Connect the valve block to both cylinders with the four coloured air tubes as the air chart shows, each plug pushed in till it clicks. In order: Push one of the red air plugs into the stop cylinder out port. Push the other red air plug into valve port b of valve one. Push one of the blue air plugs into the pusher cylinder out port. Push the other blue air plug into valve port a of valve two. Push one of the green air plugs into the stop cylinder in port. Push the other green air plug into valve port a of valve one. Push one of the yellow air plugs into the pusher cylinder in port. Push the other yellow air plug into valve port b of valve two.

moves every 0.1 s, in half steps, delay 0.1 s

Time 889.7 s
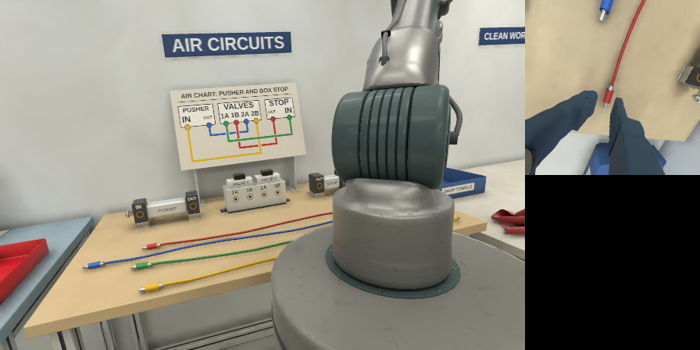C514 R610581487489595530466467588024e581452410

R485540509
R490534509
R493526506500500500494
R497514503
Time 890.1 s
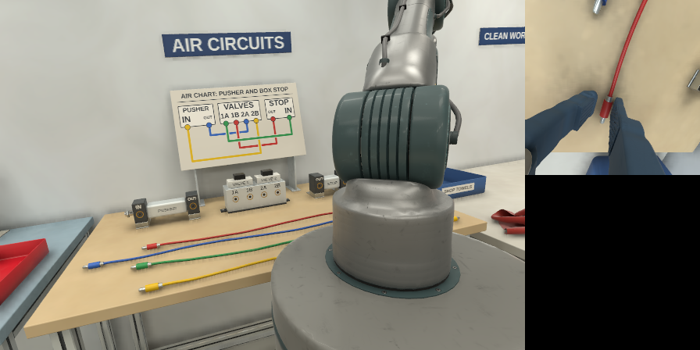C514 R607590490488595530466468588024e581457415

R498506499
R498502499
R498502499
R498502499
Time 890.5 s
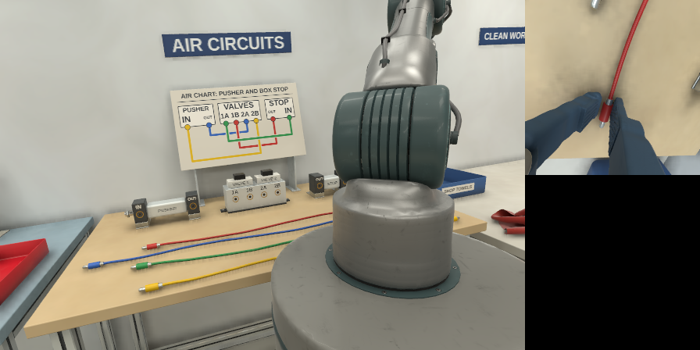C514 R607592490488595530466468588018e582459416

R499502497
R498502499500500500482
hold
hold
hold
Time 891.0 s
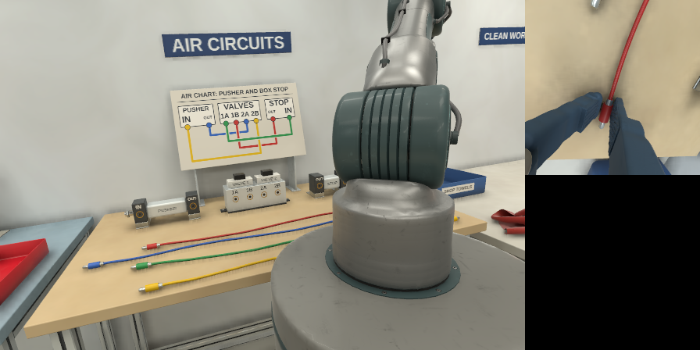C514 R607592490488595530466468588013e582460416

hold
hold
hold
hold
R497482497500488500500
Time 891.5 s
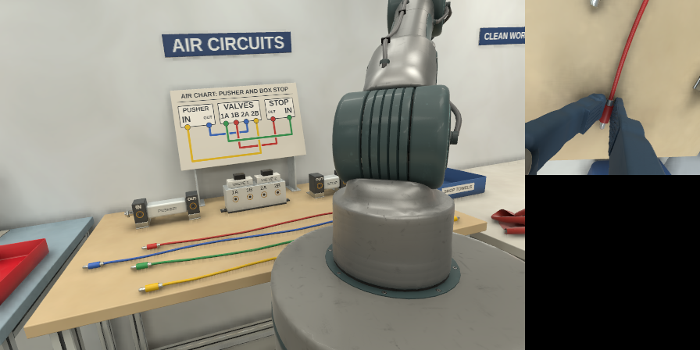C514 R607592490488595530466468588012e582460416

R496464494499474497500
R492438494497460497500
R480424494495450497500
R457420497493442496500
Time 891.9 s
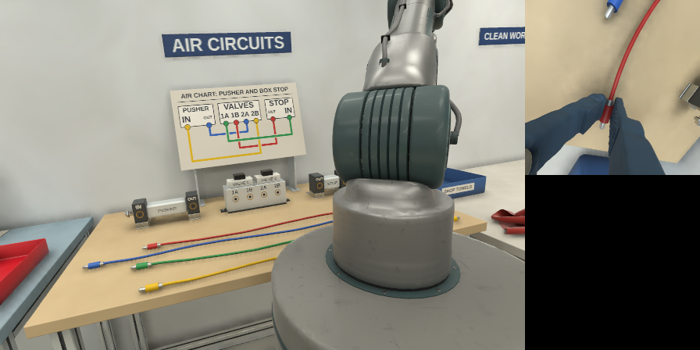C514 R606584490484595526448470580012e581457415

R430430499494440495500
R407450502494442494500
R393474504495442497500
R389492504495442496500
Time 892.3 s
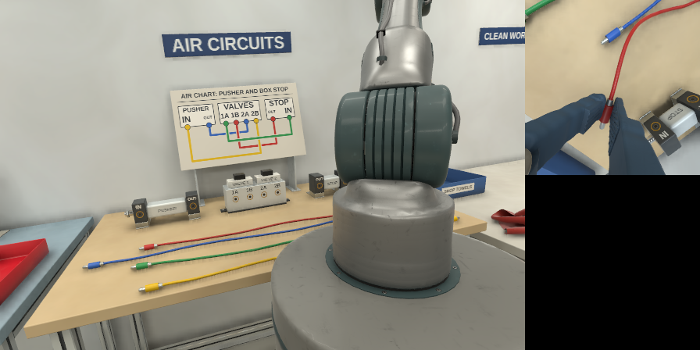C514 R592572490480597514419475553012e573450413

R389496506495442496500
R390498507498442494500
R392500508498442494500
R394508512499442494500
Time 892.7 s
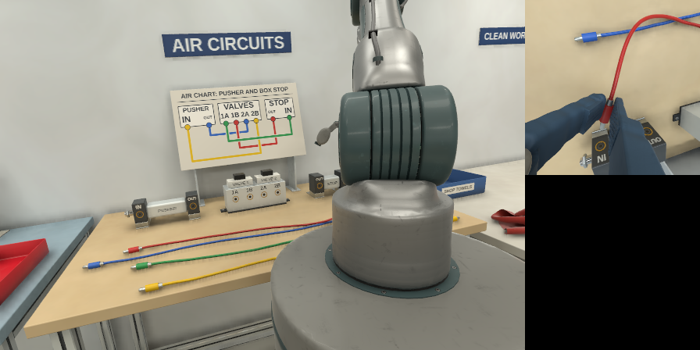C514 R570572492480598503403480515012e562449417

R401520519499444494500
R423534527500454496500
R448542530500466496500
R473538525502482498500
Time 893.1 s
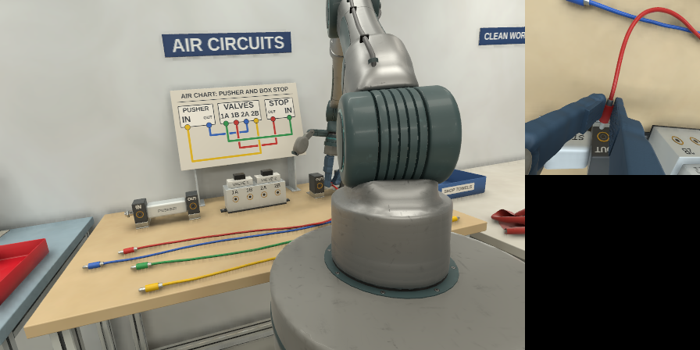C514 R552577497485599496403484480012e551454423

R487528519
R497512510
hold
hold
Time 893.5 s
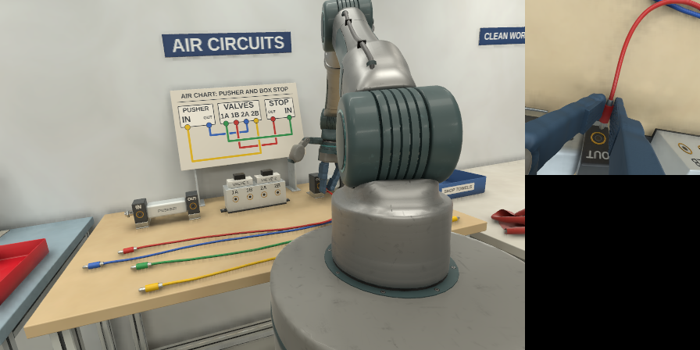C514 R549583501485599496405485475012e549460428

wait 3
R501498498
R501498496
hold
hold
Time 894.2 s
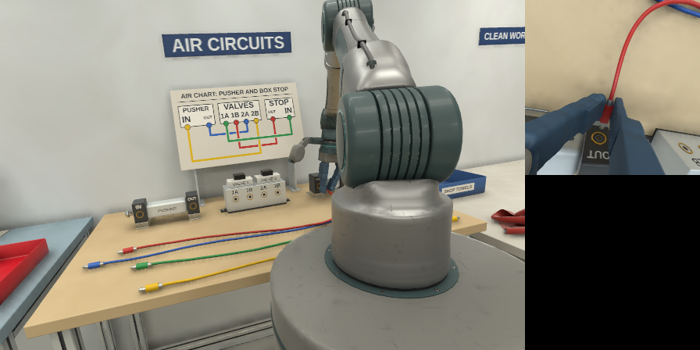C514 R549583501485599496404485475012e549460428

hold
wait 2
R496494505
R495492511
R494492515
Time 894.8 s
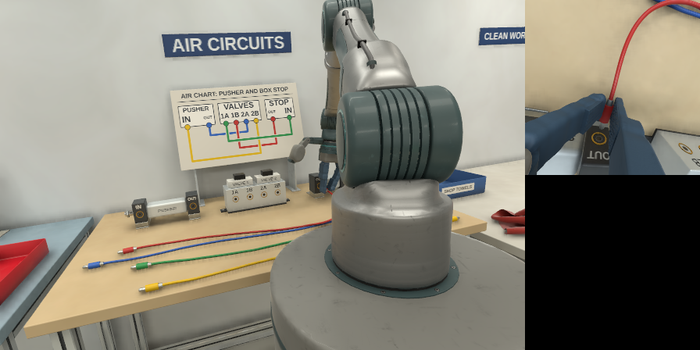C514 R549583501485599496404485475012e549460428

R494496515
R495496511
R495496509
R496496507
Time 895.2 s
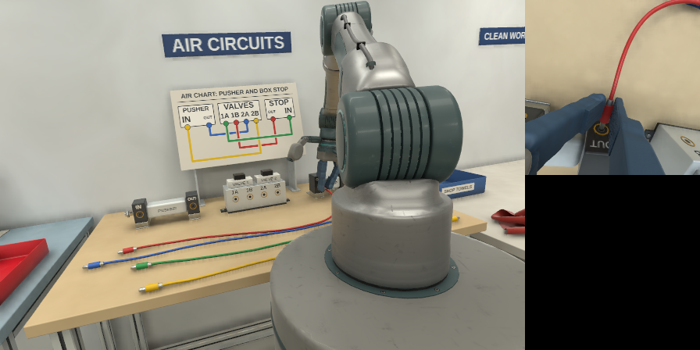C514 R548582504485599496404485475012e548462429

R496498505
hold
hold
R496498507
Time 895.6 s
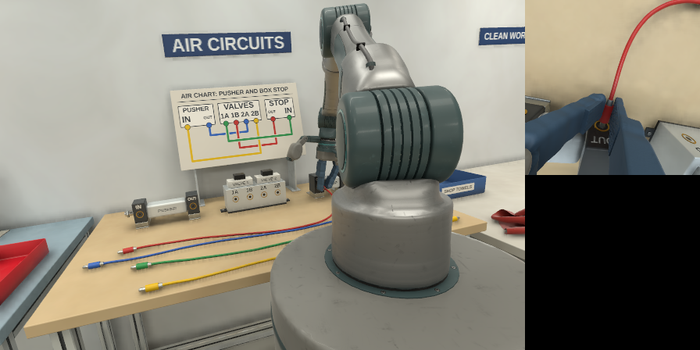C514 R548582505485599496404485475012e548463430

R494498513
R493498517
R493498517
R493498517
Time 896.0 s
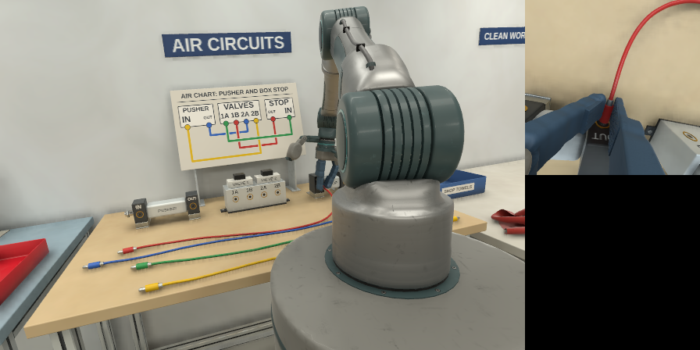C514 R548582507485599496404485475012e548465431

hold
R497498503
R499498498
R499498496
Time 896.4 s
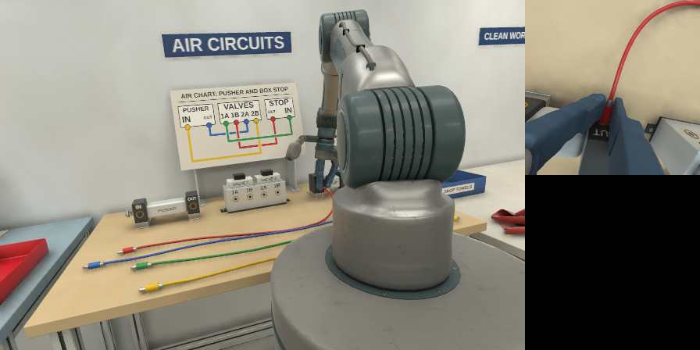C514 R548582508485599495404485475012e548466431

R500498492
hold
hold
R499496496500500500500
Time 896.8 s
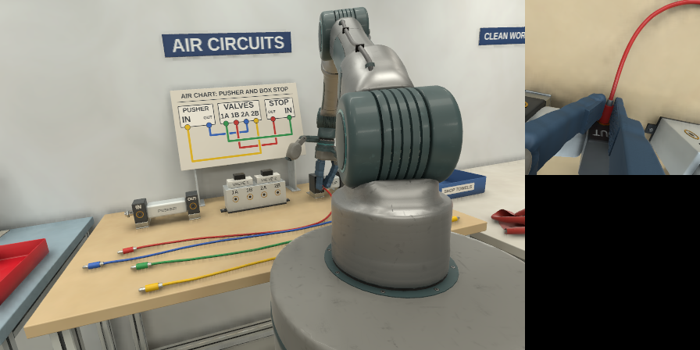C514 R548582508485599497404485475012e548465431

hold
hold
hold
R499496496500500500512
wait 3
R501496498
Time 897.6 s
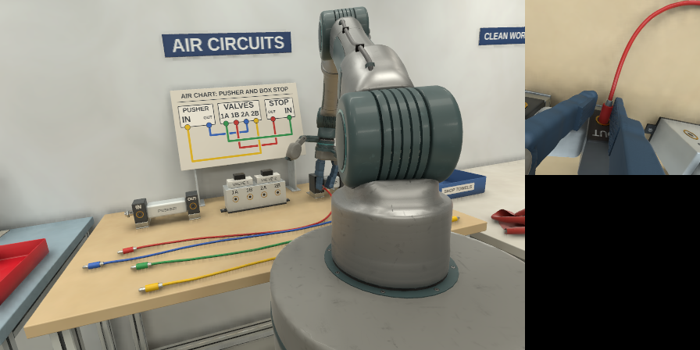C514 R547582507485599496404485475024e548465431

R501482496
R502462494
R480442484500494500500
R450434471498488501500
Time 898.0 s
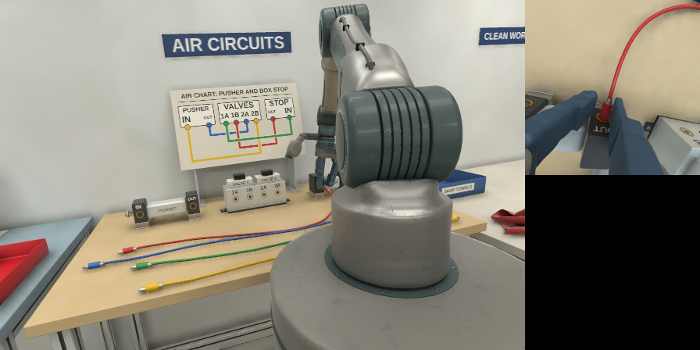C514 R548579507485599496404485475024e548462429

R416444459498478501500
R397464448499470504500
R385482442499466504500
R384492442497466503500
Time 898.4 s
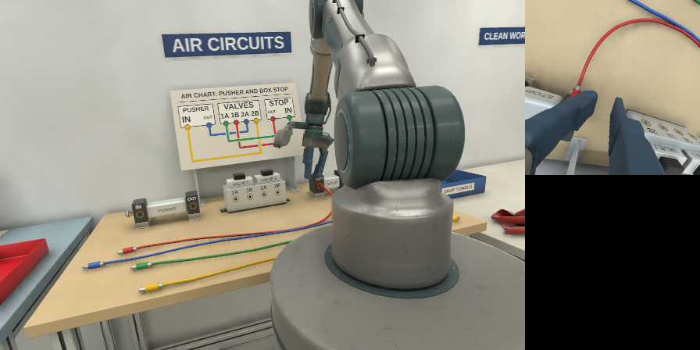C514 R533568500485599494409483461024e540453423

R383496444496466503500
R385500443497466505500
R384498442497466505500
R386500441496466505500
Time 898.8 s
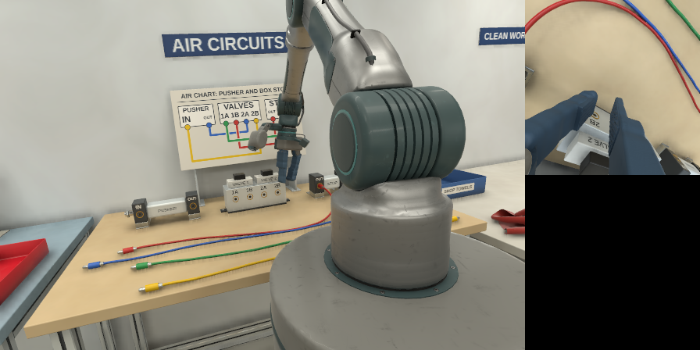C514 R509568489485598489421481441024e528448419

R386498442496466504500
R387498443496468504500
R386498443495468504500
R386500442497466502500
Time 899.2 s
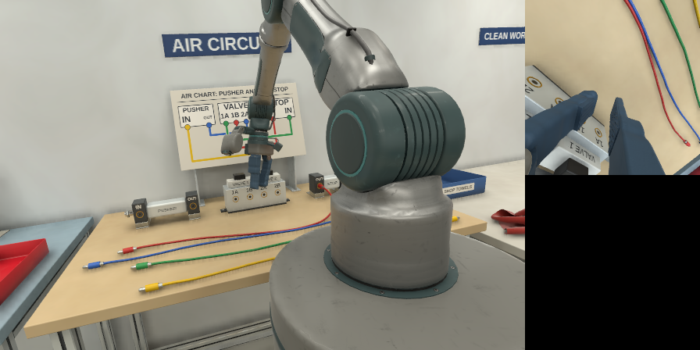C514 R486568477486598483438478424024e516447415

R387498442497466502500
R389498443496466505500
R389498443496466505500
R389500442495466502500
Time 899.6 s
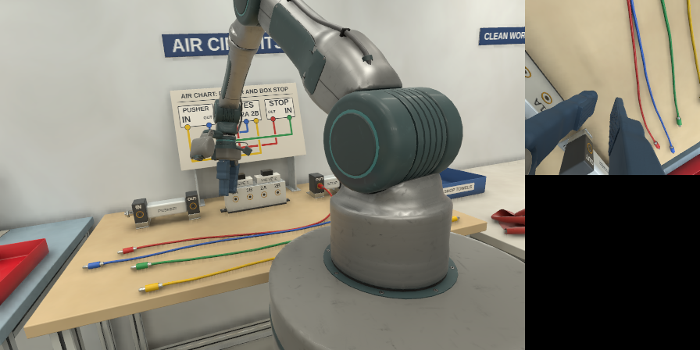C514 R462568466490597478459476412024e503448412

R387498443496466501500
R389498443497468503500
R390498443497468503500
R391500444496466503500
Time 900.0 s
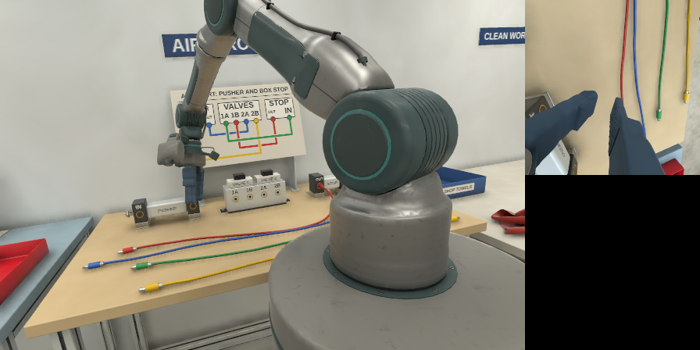C514 R438568455496596473481473406024e489453408

R389502442496466502500
R389504443496466502500
R399510442496468502500
R412518445496468502500
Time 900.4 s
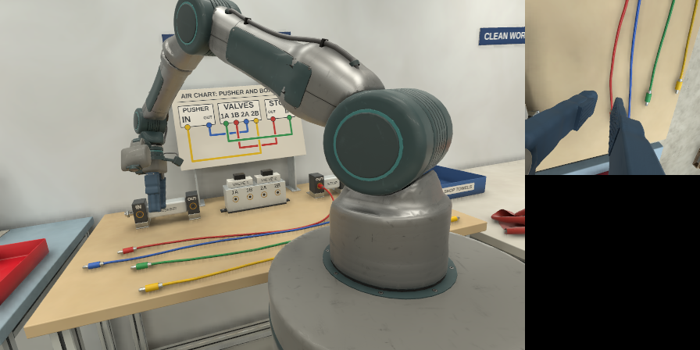C514 R415569443502595470504470405024e474463403

R440524455496472501500
R469530469496478501500
R492522483498488501500
R502508494
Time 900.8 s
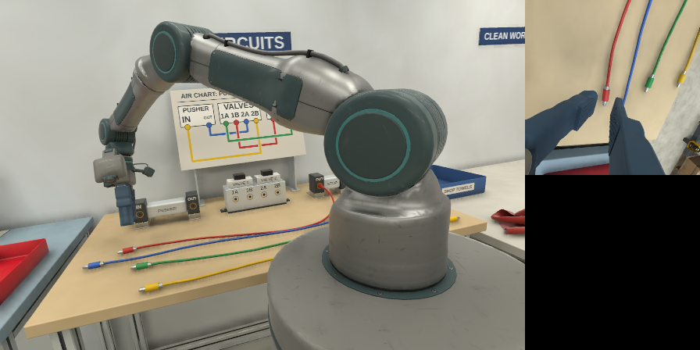C514 R401574434509594468523467408024e464474400

hold
hold
hold
hold
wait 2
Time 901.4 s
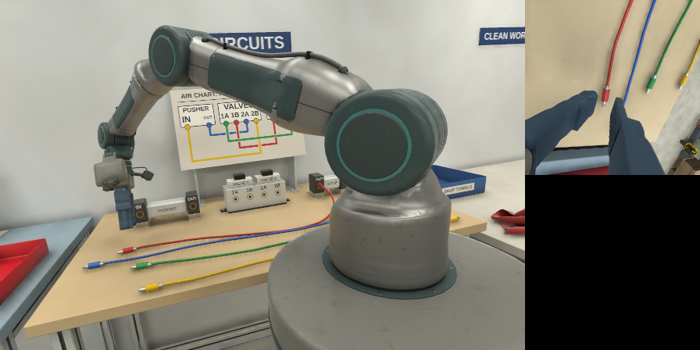C514 R401576434509594468525467409024e464475400

R505496497
hold
hold
R503498499
R503502499
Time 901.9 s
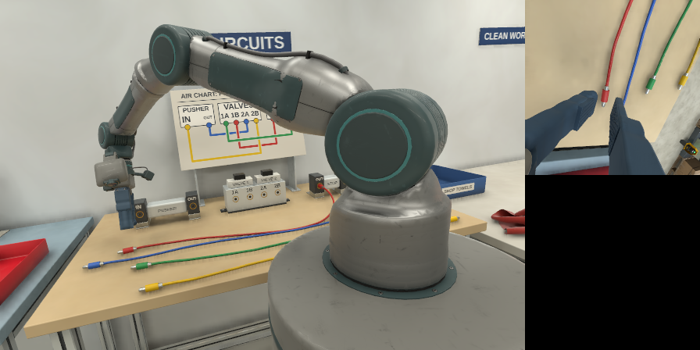C514 R401576434509594468525467409024e464475400

R504514495500496500500
R504528493500492500500
R506538489500486500500
R508542490502486501500
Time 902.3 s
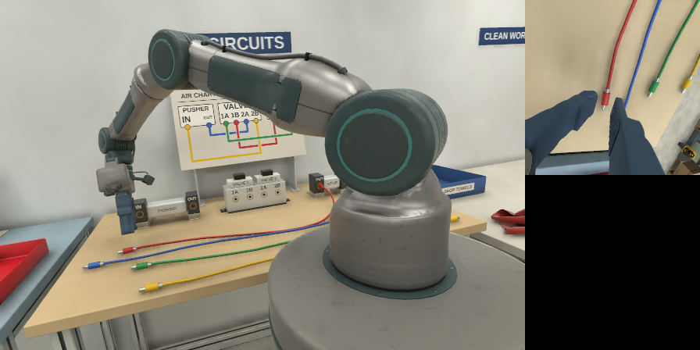C514 R402580433510594468528467410024e463477400

R509542488502488501500
R507538488500492500500
R505528489
R504520491500500500494
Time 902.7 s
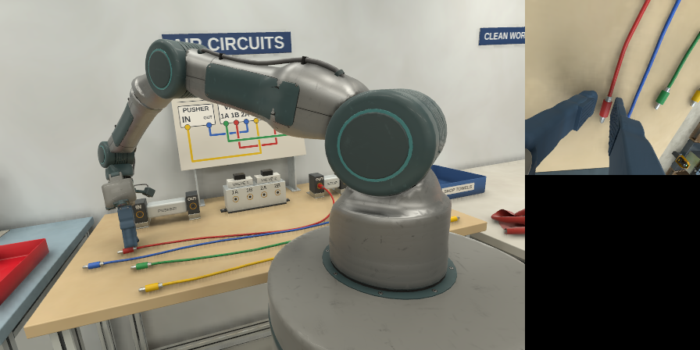C514 R403589431512594469535467413024e461481400

R505510494502500501500
R504506495
R503502497
R501502498
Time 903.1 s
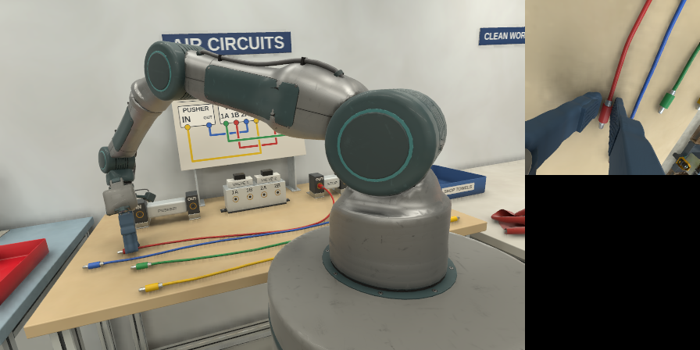C514 R403592430512595470536468412018e461482400

R503502499
R503502497500500500483
R503502497
hold
